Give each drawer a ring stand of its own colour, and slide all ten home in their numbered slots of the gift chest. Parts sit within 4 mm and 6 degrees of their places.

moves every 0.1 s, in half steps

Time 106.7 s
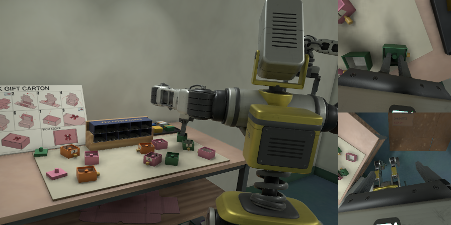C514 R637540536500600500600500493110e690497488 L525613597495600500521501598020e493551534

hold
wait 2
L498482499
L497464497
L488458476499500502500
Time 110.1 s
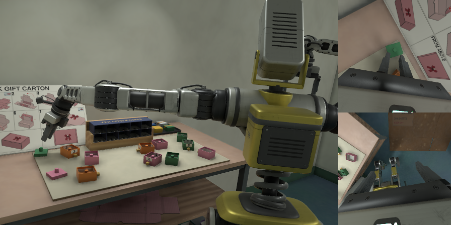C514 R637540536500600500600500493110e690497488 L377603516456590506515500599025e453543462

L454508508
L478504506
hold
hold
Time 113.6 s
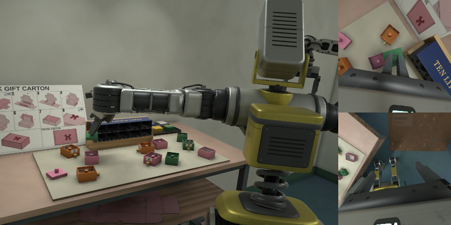C514 R637540536500600500600500493110e690496488 L427594524455589511523500597012e456541446

L622496528499506497500e493506523
L621496530498506499500e488504541
L621498532498508499500e489502556
L620500534499508497500e488502568
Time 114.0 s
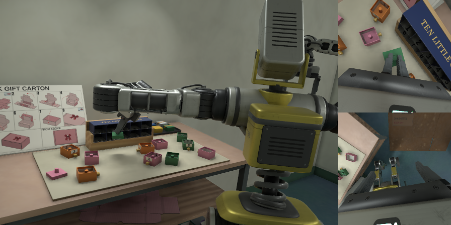C514 R637540536500600500600500493110e690496488 L453593530456589513529500596012e454542453

L617502537499506497500e491504584
L616502539500506500500
L615504541500508500500
L614504543499508497500
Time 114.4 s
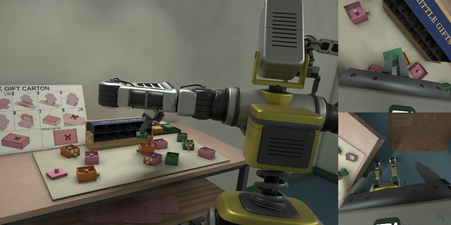C514 R637540536500600500600500493110e690497488 L478594539457589515533500594012e453542474

L611506546499506497500
L610506549500506500500
L609508551500508500500e552504626
L609510556500508500500
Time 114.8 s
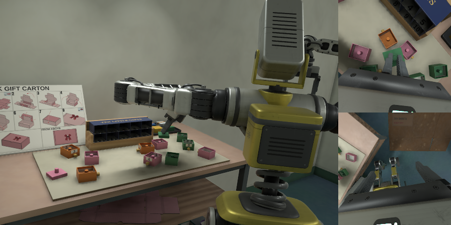C514 R637540536500600500600500493110e690497488 L502595550457589517538501592012e461544501

L606510559501508498500
L605514561501508498500e578498597
L597518564501508498500e582488586
L588520565502508501500
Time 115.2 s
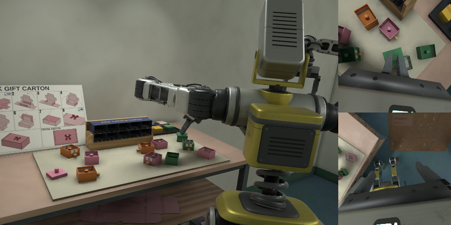C514 R637540536500600500600500493110e690496488 L523598564459589519543501590012e477544523

L563520553
L536518535501504498500
L514512518
hold
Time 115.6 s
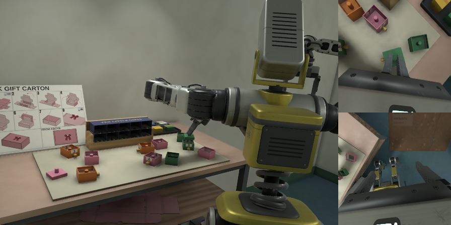C514 R637540536500600500600500493110e690497488 L530602570459589520545500589012e487545530

hold
L498500499
hold
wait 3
L498500499
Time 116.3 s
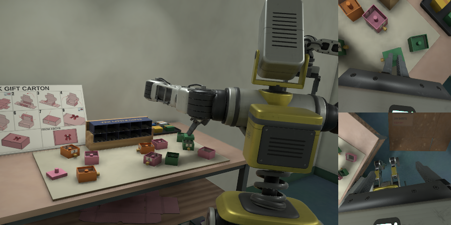C514 R637540536500600500600500493110e690497488 L530602570459589520545500589012e487545530

hold
hold
hold
L501512498
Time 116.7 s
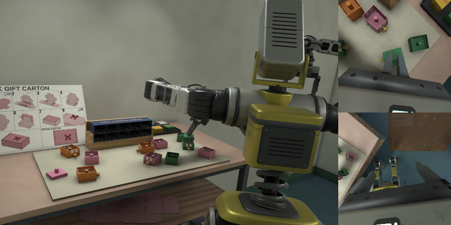C514 R637540536500600500600500493110e690497488 L530602570459589520545500589012e487545530

L503522499
L502526501
L500526500
L500530500
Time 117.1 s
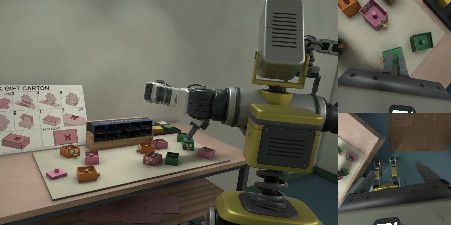C514 R637540536500600500600500493110e690497488 L530608570459589520545500589012e487548530

L500534500
L500532500
L500524500
L500514500
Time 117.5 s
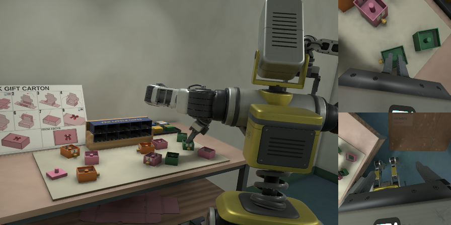C514 R637540536500600500600500493110e690497488 L530614570459589520545500589012e488550531

L500508500500502500510
L500504500500502500508
hold
hold
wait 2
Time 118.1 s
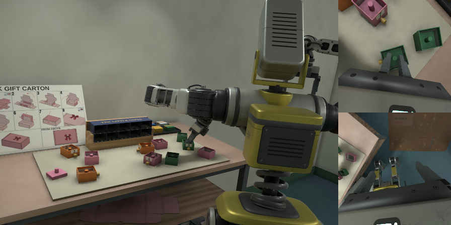C514 R637540536500600500600500493110e690497488 L530614570460589521546500589020e488551530

L500480500
L497462497
L475456482499498497500
L450462463498498495500
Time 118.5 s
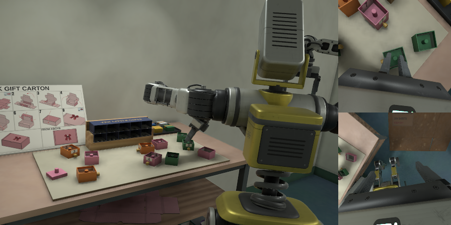C514 R638540536500600500600500493110e690497488 L528608568460589520545500589020e485548529

L426472443497496492500
L411480431495496491500
L404486426495496491500
L404490426495496491505
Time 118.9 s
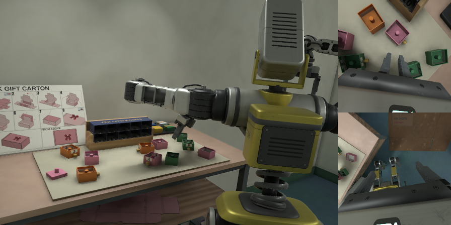C514 R637540536500600500600500493110e690497488 L510603555466592517543500590020e466545511

L403492425495496491500
L403492425495496491500
L403494423495496491500
L403496423495496491500
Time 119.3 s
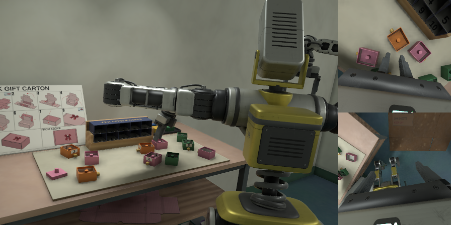C514 R637540536500600500600500493110e690497488 L490601538472595513541500591025e454543481

L403498425495496491500
L403498425495496490500e507496357
L401498425495496490500e520500366
L401500425495496491500e531500383
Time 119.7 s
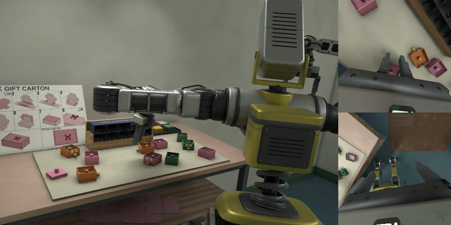C514 R637540536500600500600500493110e690497488 L469601522479597509538499592025e455542449

L403500425495496491500e536498402
L403500423495498491500e536498420
L403502423495498491500e534500436
L403502425495496490500e529502449
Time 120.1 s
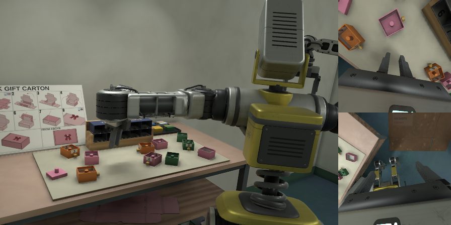C514 R637540536500600500600500493110e690497488 L448601505486599506536500593025e463542431

L403502425495496490500e521502463
L404504426495498491500e514500475
L404506426497498492500e507500488
L404506426497496492500e501502498
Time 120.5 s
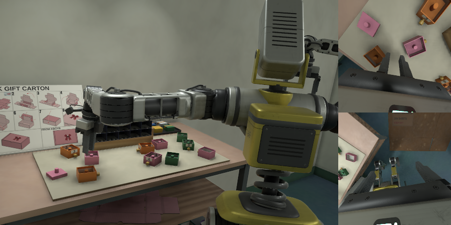C514 R637540536500600500600500493110e690496488 L427602489493600503534500594025e466542425

L408508427495496491500
L416510435497498492500
L437512452498500495500
L460512471497500497500
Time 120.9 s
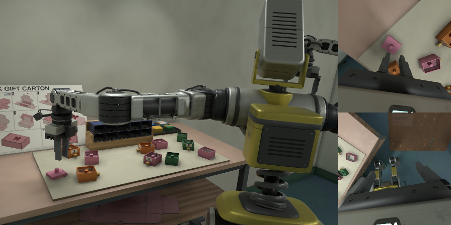C514 R637540536500600500600500493110e690497488 L410604475500600501532499595025e465543428

L481506488
L494502498
hold
L500500500
L500502500
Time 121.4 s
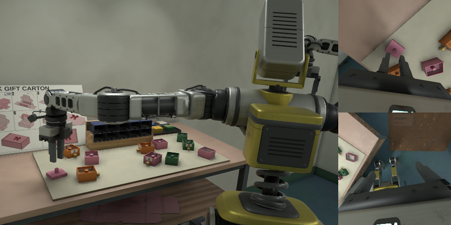C514 R637540536500600500600500493110e690496488 L407605474500600500532500595025e464543429

L500512500
L500526500
L500538500e499520502
L500542500
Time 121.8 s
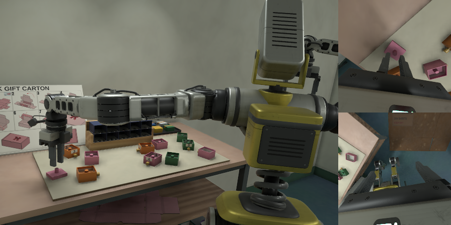C514 R637540536500600500600500493110e690497488 L407610473500600500532500595025e464545430

L500534500
L500522500
L500512500
L500506500500500500475
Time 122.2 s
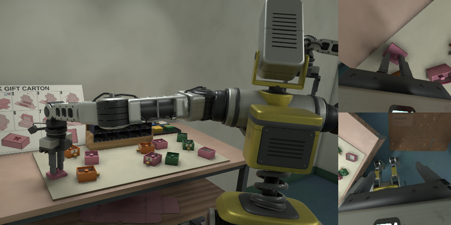C514 R637540536500600500600500493110e690497488 L407615473500600500532500595025e463547430

hold
hold
hold
L500498500
L502482501
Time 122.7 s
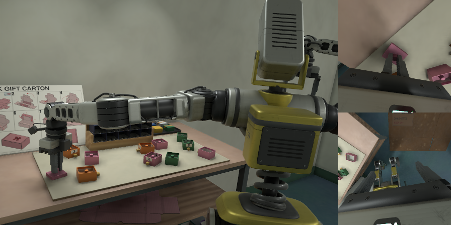C514 R637540536500600500600500493110e690497488 L407616473500600500532500595012e463547430

L507462505
L532444517500508500500
L559434530500518500500e517480472
L583442541500526500500e517488472
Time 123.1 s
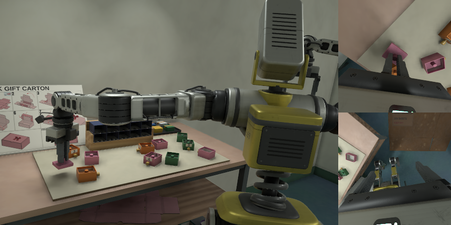C514 R637540536500600500600500493110e690497488 L414604477499600500538500593012e465543427

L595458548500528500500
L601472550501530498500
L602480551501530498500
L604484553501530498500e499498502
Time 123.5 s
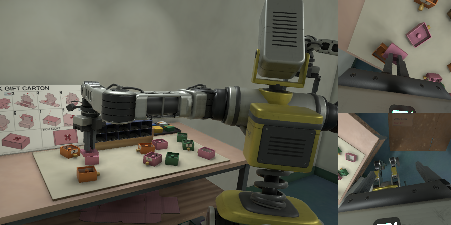C514 R637540536500600500600500493110e690496488 L435597488499600500557501582012e468540423

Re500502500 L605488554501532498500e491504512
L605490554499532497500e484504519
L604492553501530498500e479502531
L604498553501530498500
